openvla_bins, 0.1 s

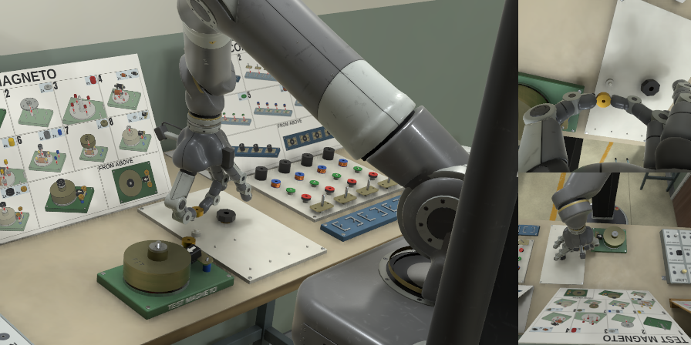R -114 76 1595, -10 89 45, 56 -32 76, 21, tips 0 -25 158, 30 116 164, 0 19 160, -30 115 164. Camera 778, 11 -91 -40

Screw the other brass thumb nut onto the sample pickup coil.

132 134 112 130 112 121 30 128 128 128 128 128 128 128 128 128 128 128 128
